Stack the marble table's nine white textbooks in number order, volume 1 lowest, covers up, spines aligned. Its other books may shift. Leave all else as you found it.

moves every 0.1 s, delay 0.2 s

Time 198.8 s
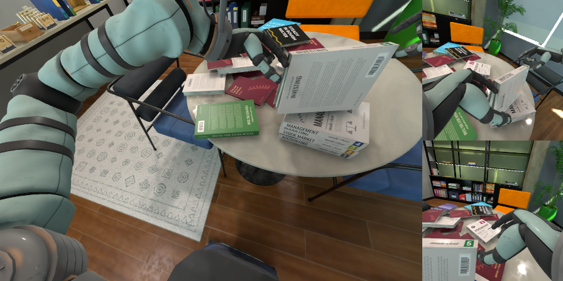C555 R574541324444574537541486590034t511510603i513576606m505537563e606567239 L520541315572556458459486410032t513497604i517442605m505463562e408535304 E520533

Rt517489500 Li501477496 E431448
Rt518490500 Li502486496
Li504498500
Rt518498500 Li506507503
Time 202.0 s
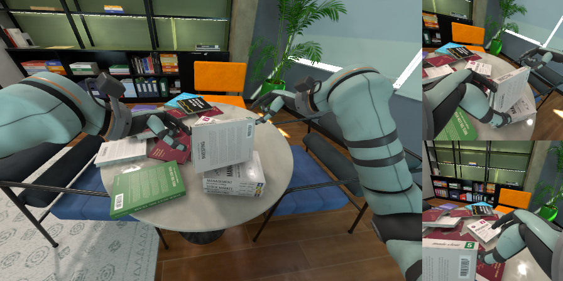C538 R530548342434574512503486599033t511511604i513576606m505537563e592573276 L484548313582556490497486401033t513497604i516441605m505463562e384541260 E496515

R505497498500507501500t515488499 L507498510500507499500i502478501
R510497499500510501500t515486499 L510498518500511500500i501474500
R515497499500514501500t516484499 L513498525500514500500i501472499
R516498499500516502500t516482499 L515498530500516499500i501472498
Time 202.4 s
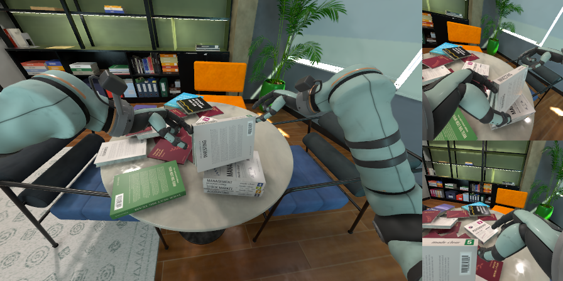C538 R532548343435574516508486599029t513514604i513576606m505537563e594573275 L484548315582556485492486401032t513497604i516441605m505463562e386543261 E496515

R515499499500517502500t517482499 L516499530501517499500i502475497
R511503499499515501500t519484498 L516502523501515499500
R507507499499511501500t521490498 L514506515501512499500i507496499
R503509499500507501500t520497499 L510510506501508499500i509507503
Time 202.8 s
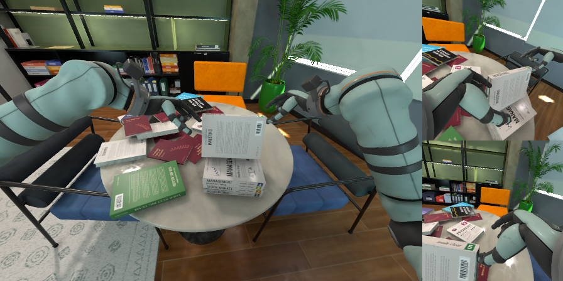C538 R541548343440574530529485595041t509503604i513576606m505537563e599572272 L488548328576556468471485405046t513497604i509413603m505463562e398547271 E496515

R499511499t518502499 L506512499i509515506
R498510496t517505500 L503510493i510520507
R497509493t516508500e497512497 L502509489i509525508
R496506488t515509500 L503506483i508527507
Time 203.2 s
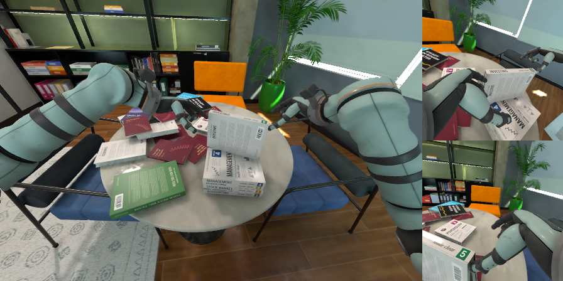C538 R544552343442574535537486592051t513492603i513576606m505537563e600575270 L490552333573557462463486408052t513497604i509401598m505463562e404551275 E496515

R495505483t514508500 L504504477i507526504
R496503477t503505500 L501503474i501512501
R497501472t490502501 L497501471i496498500
R497504469t488501501 L497504469i496493500
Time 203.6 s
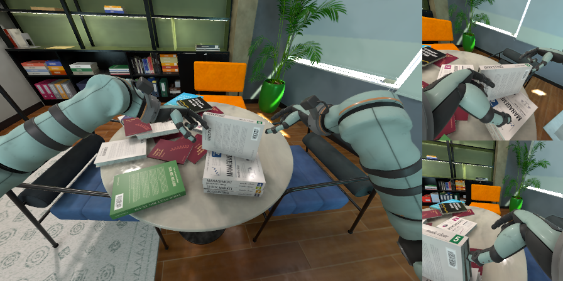C538 R543556338442574535538486592043t527501603i513576606m505537563e602578267 L490556327573556462462486408039t513497604i518428606m505463562e400553272 E496515

R498509470t490501501 L497510470i497494499
R498515475t494500500 L497516474
R498520480e502518486 L498520480i499499500
R499524489 L499523490
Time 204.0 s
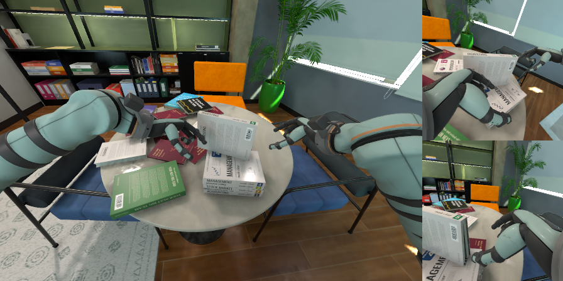C538 R542559326442573536539486591041t516503605i513576606m505537563e607579261 L489559315573556461461487409040t513497604i514426606m505463562e392555267 E496515

R500525498t499500500 L499524498
R500522504 L500523503
R500519506 L501520506
R501515505 L501514506
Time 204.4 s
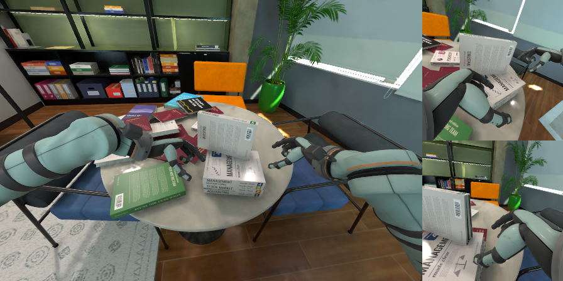C538 R542569321442573536539486591041t513503604i513576606m505537563e608588254 L489569310573556460461486409041t513497604i513424606m505463562e389560264 E496515

R501510503 L500509503
R500505501 L499506501
R501502499 L498503500
R502500499 L498500499
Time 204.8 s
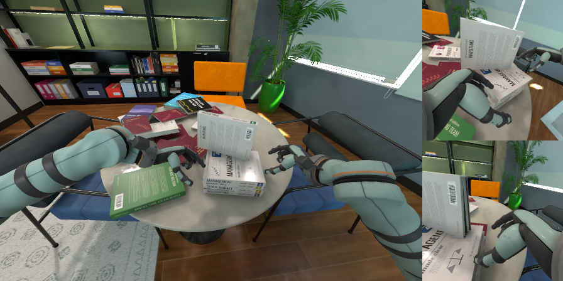C538 R542577324442573536539486591041t513503604i513576606m505537563e606593251 L489577312573556460461486409041t513497604i513425606m505463562e390565264 E496515

R502499499
L499498499
hold
hold
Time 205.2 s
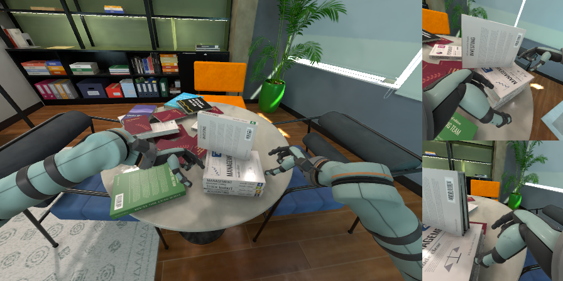C538 R543578324442574536539486591041t513503604i513576606m505537563e607593250 L488578313573556460461486409041t513497604i513425606m505463562e390565263 E496515

hold
R502498499 L498498499
R504498499 L496498499
R505497498 L495498499
R504496498 L495497499
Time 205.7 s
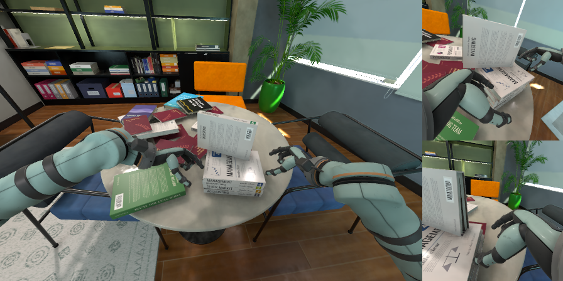C538 R543578324442574536539486591041t513503604i513576606m505537563e607593250 L488578313573556460461486409041t513497604i513425606m505463562e390565263 E496515

R502494499 L497494499
R501489499 L499489499
R501482499 L499482499
R502476499 L498477499
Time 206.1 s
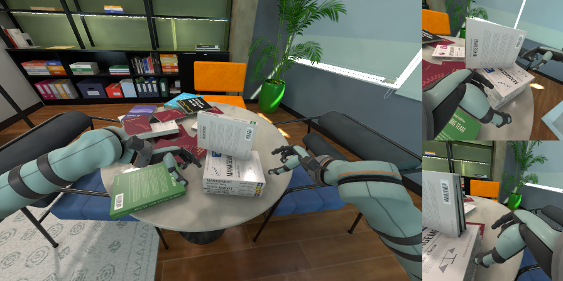C538 R545576324442574536539486591041t513503604i513576606m505537563e608593249 L486576313573556460461486409041t513497604i513425606m505463562e389565262 E496515

R504476498e501486511 L496476499
R504479498 L495478499
R503486499 L496487499
R501494499 L499495499
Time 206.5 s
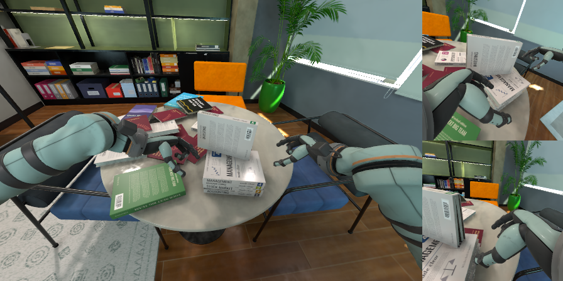C538 R546567323442574536539486591041t513503604i513576606m505537563e610586253 L485567313573556460461486409041t513497604i513425606m505463562e388560263 E496515

hold
hold
L498497503500501500500
L495495509500503500500
L492493515500505500500
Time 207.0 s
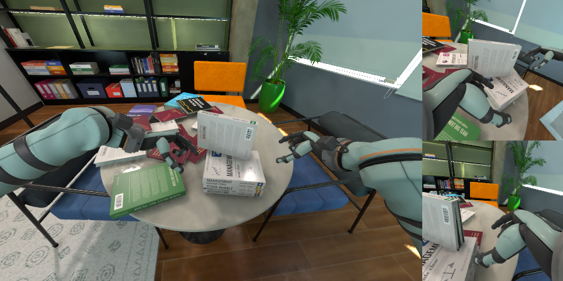C538 R547565323442574536539486591041t513503604i513576606m505537563e610584254 L484565313573556460461486409041t513497604i513425606m505463562e388558263 E496515

R500498499500501500500 L490490521500506500500
R498495501500503500500 L489488524500507500500
R497492503500505500500 L487488525501508500500
R495487505500509500500 L486488526501508500500
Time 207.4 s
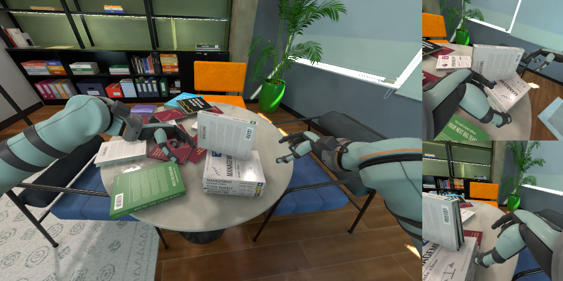C538 R547565323443574536540486591041t513503604i513576606m505537563e610584254 L481563320570556455455486412041t513497604i513425606m505463562e392558266 E496515

R493482507500512500500 L487488527500508500500
R492480509500513500500 L489488526500507500500
R493481511500512500500 L491489525501506500500e539487519
R495486513501509500500 L496492521501505500500e542488517
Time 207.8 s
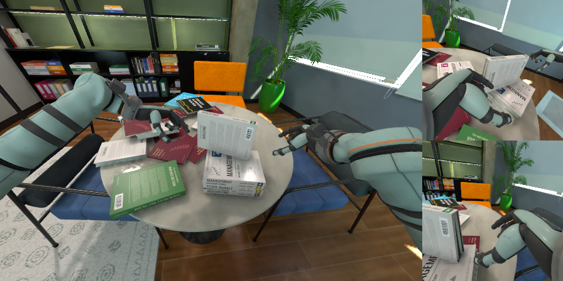C538 R545560326448574543551487585041t513503604i513576606m505537563e608577261 L475558332563556446443486419041t513497604i513425606m505463562e402554274 E496515

R496491514501506500500 L503495516500503501500e542487515
R496495513 L509497511500501501500e537489511
R495497511 L512498507e530491507
R494498507 L511498502
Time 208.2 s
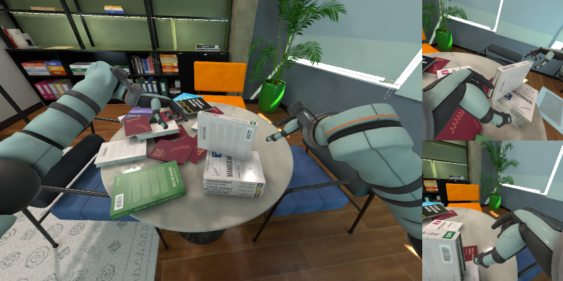C538 R543555333455574550563486577041t513503604i513576606m505537563e602571269 L473555342559556441437486424041t513497604i513425606m505463562e418549281 E496515

R493498504 L509499498
R494498501 L506498497
R496498500 L504499496
R498498499
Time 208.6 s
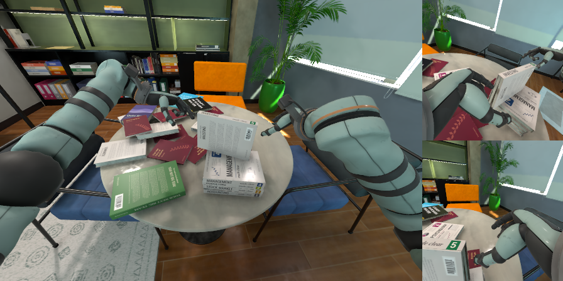C538 R540555337455573551563486576041t513503604i513576606m505537563e599571272 L478555344559556441437486424041t513497604i513425606m505463562e426547282 E496515

L500498497
hold
hold
hold
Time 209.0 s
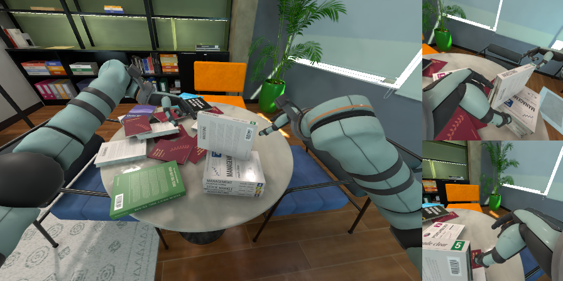C538 R539555337455573551563486576041t513503604i513576606m505537563e598571273 L479555344559556441437486424041t513497604i513425606m505463562e426547282 E496515

hold
L500499496
L499499495
hold
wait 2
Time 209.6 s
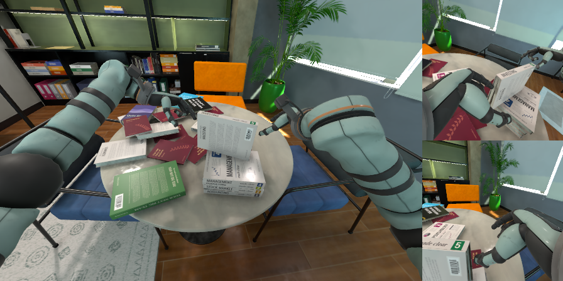C538 R539555337455573551563486576041t513503604i513576606m505537563e598571272 L479555343559556441437486424041t513497604i513425606m505463562e425548282 E496515

R497498499 L502498496
R495498500 L504498495
R494498500 L504499495
R495498500 L504499496
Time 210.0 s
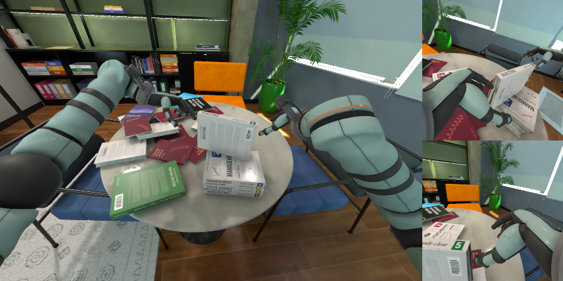C538 R539555337455573551563486576041t513503604i513576606m505537563e598571273 L479555343559556441437486424041t513497604i513425606m505463562e424549282 E496515

R495498500 L504498496
R495498500 L504498496
R495499500 L505499496i501499500
R495499500t505499500 L505499496
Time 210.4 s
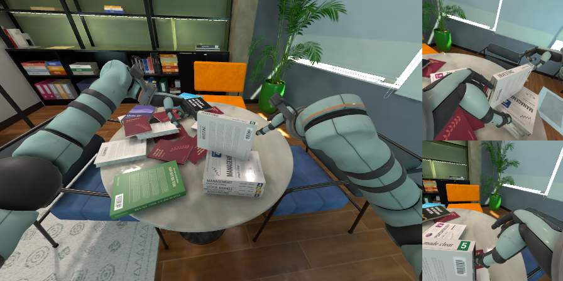C538 R537555338455573551563486576040t511503604i513576606m505537563e596571274 L481555342559556442437486423040t513497604i512425606m505463562e424550282 E496515

R496498500t508498501 L504497496i502497500
R497496500t511496501 L504495495
R500494501500499500500t513496501 L505493493500499500500i503496500
R503492503500496500500t515495501 L507492490500497500500
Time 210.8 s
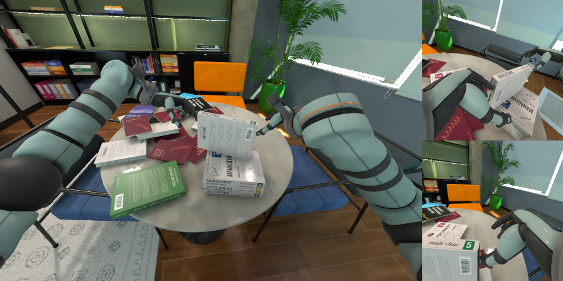C538 R536554338455574550563486577038t505506604i513576606m505537563e595571275 L482555342559556442438486423040t513497604i511427605m505463562e424550282 E496515

R506493505500492501500t517495500 L510494486500493499500i504495500
R509495507500489501500t518495500 L514495482500490499500
R510496509500488501500t520495500 L516496480500488499500i505495500
R509497509500489501500t521495500 L517497481500489499500
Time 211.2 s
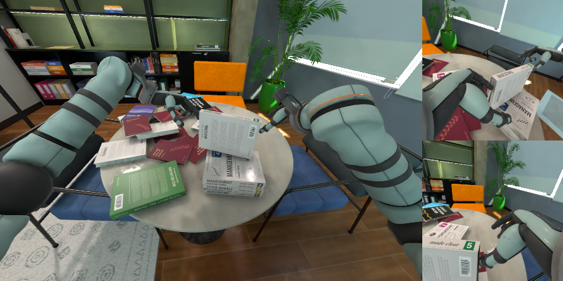C538 R538552340452574546556486581039t505505604i513576606m505537563e598570273 L484552340563556447444486419040t513497604i511426605m505463562e418553280 E496515

R506498506501491501500t521496500 L515498484500492499500
R503498504501494502500t522496500 L512499488500495499500i506496500
Rt523496499 L508499492
Rt523496499
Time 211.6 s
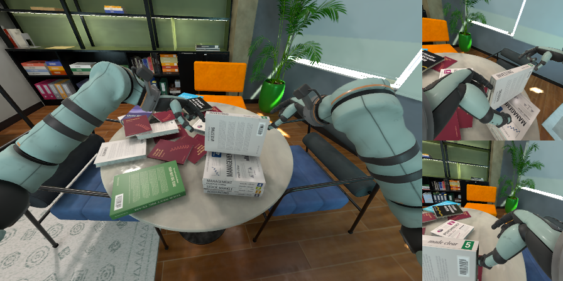C538 R543552343445575537541486590040t507504604i513576606m505537563e601572270 L489552334571557459460486410041t513497604i511425605m505463562e409557277 E496515

Rt523496499
Li506495501
L505498496500502499500
Rt523496499 Li507495501
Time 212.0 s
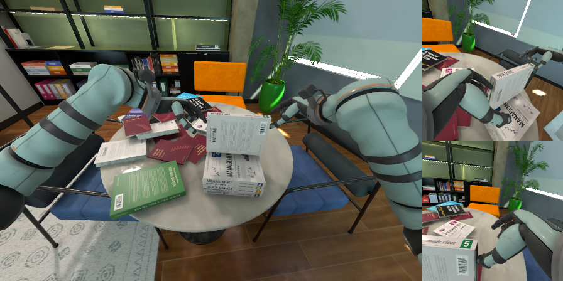C538 R544552344443574536538486591040t509504604i513576606m505537563e602572269 L490552333573557461462486408040t513497604i512425605m505463562e408557276 E496515

hold
R495499499 L505500496
R495501499t523494498 L505501496
R495503498t523494498 L506503496
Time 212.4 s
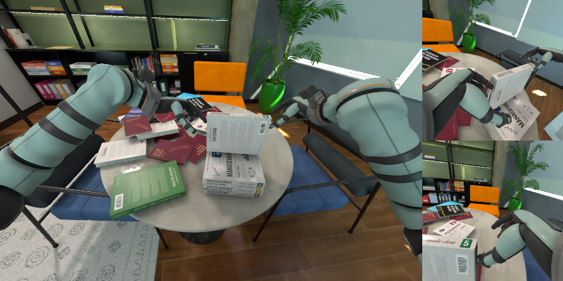C538 R544552344443574536538486591039t510505604i513576606m505537563e602572269 L490552333573557462463486408040t513497604i512425606m505463562e407557276 E496515

R495505496 L505505494
R494505493t523493498 L504505490i507494500
R494503487 L504503484
R493501481t523493498 L504501478
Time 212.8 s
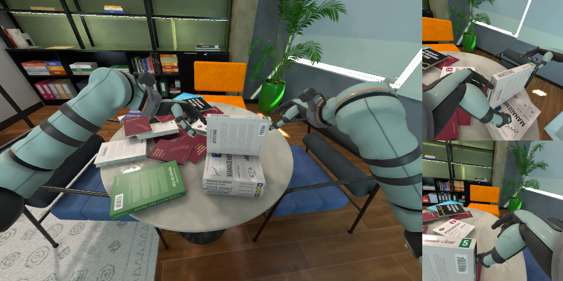C538 R544554344443574536538486591039t511504604i513576606m505537563e603573268 L490554332573557462463486408040t513497604i513425606m505463562e407558275 E496515

R492501475 L503500472
R493501475t524494498e503505495 L503501472i506494499
R493501485 L505501482
R494500495 Li505494499
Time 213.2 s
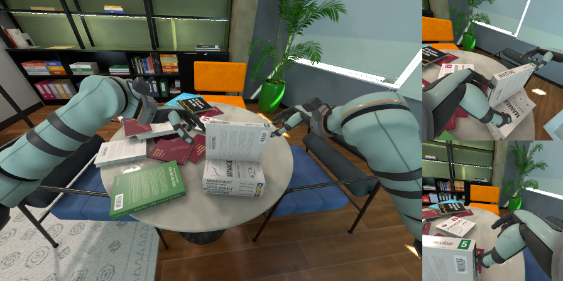C538 R544555336443574536538485591040t511503604i513576606m505537563e606574265 L489555325573557462463486408040t513497604i514425606m505463562e401560272 E496515

Rt524496498
Li504494500
hold
R494498500t524496497 L506499497
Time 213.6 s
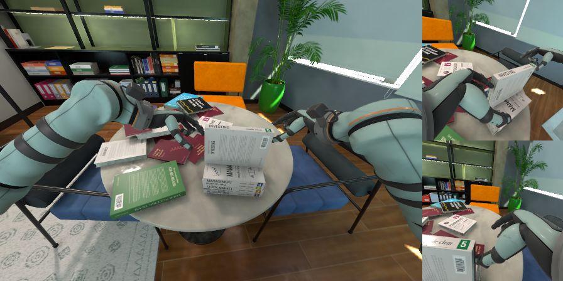C538 R544555333443574536538485591041t512503604i513576606m505537563e607575264 L489555322573557462463487408041t513497604i514425605m505463562e399561271 E496515

R494495503 L507496499
R494494508 L508494505
R495494515t523496498 L508494512i505495501
R496496520t522495498 L508496517
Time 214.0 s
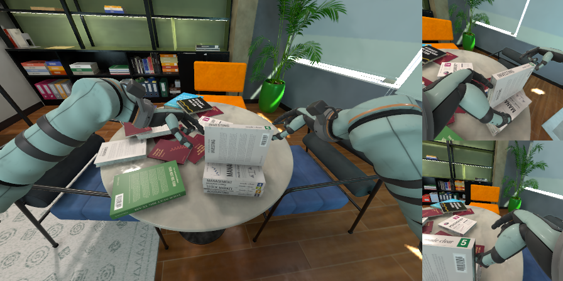C538 R544554334443574536538486591039t513504604i513576606m505537563e607574264 L489554323573557462463486408041t513497604i512424605m505463562e400560271 E496515

R496499520 L509499517
R495502516t521495498 L508501513
R494504509t521494498 L507503506
R494504503 L507504500
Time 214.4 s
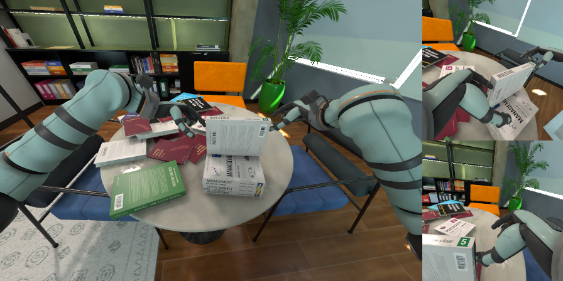C538 R544554342443574535538486591038t513506604i513576606m505537563e603573267 L490554331573557461463486408041t513497604i512424606m505463562e405559275 E496515

R494503500t520493498 L507504497i507495500
R494502499 L506504496
R494502497 L505503494
R494501494t520492499 L505502491i504493499
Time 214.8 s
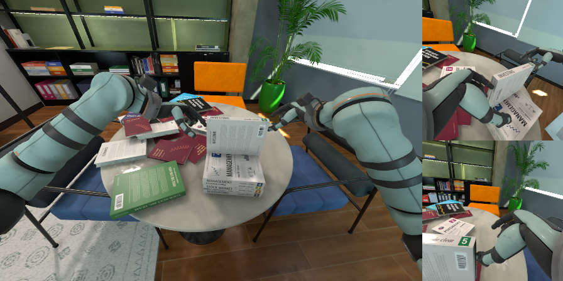C538 R545556344443574536538486591037t513507604i513576606m505537563e602575268 L490555333573557462463487408040t513497604i514426606m505463562e407559276 E496515

R493499490500501501500 L505502487i503492499
R493500486 L505502483
R493501483t519491498 L504501480
R493502479 L504502477i503491499
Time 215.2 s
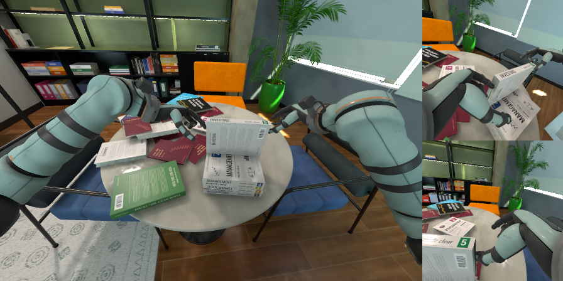C538 R544556341443574536538485591037t514507604i513576606m505537563e603575267 L489556330573556462463487408040t513497604i514426605m505463562e405560275 E496515

R492504476t517490498e503506495 L503505473i502491499
R492507474e503508493 L503508471
R492510474t516490498 L503511471
R494512475 L503512473i503493500
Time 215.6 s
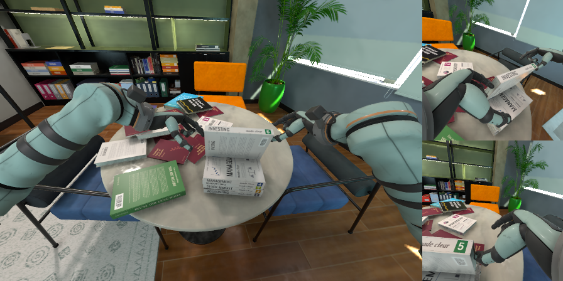C538 R544557332443574536538485591038t515505604i513576606m505537563e607576263 L488557321574556463463487408040t513497604i514425605m505463562e399562271 E496515

R494515477t517494499 L503516475
R495518483t517497499 L503519480i505499501
R495522492t516500499 L504522489i507502501
R497523499t514502499 L504522497i507505502
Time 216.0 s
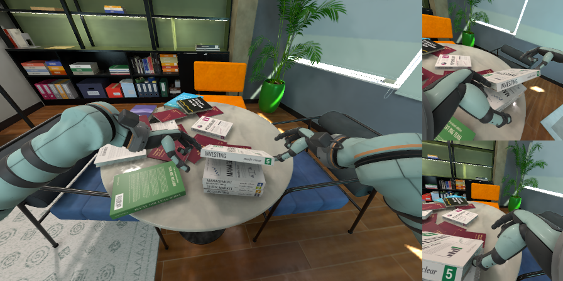C538 R542563322443574536538485591046t515498604i513576606m505537563e611579257 L488564311573557462463487408045t513497604i510416604m505463562e393566266 E496515

R497522504t514503500 L504521502i507506502
R497518506t513502500 L504518503i507507502
R497514504t513502500 L505514502i507506501
R497510502t512500499 L504509500i506503501
